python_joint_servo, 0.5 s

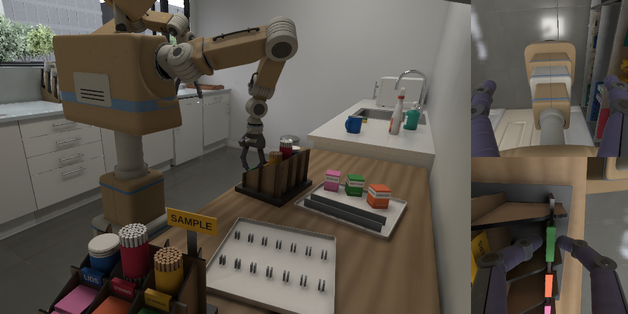R joints -38 114 -3 132 -43 -12 52, 207 -434 917, 1 3 -100, 13 99 3, 16, tips 0 -17 146, 0 16 146. L joints 130 -13 -107 79 -71 43 -87, 348 -5 1152, 0 0 -100, 0 -100 0, 126, tips 0 75 146, 0 -74 147. Torso joints 583. Base. Camera -687 -902 1309, 81 49 -32, 53 -85 3
right.servo_j([-0.671, 1.982, -0.052, 2.303, -0.746, -0.202, 0.906])
right.gripper.move(0.016)
right.move_thumb(0.000, -0.017, 0.146)
right.move_index(0.000, 0.016, 0.146)
left.servo_j([2.273, -0.219, -1.875, 1.380, -1.240, 0.750, -1.521])
left.gripper.move(0.126)
left.move_thumb(0.000, 0.075, 0.146)
left.move_index(0.000, -0.074, 0.147)
torso.move(0.583)
base.move(0.000, 0.000, 0.000)

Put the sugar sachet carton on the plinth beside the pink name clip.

right.servo_j([-0.272, 2.087, -0.217, 2.421, -0.836, -0.015, 0.990])
right.gripper.move(0.018)
right.move_thumb(0.000, -0.018, 0.146)
right.move_index(0.000, 0.017, 0.146)
left.servo_j([2.274, -0.218, -1.874, 1.381, -1.240, 0.750, -1.521])
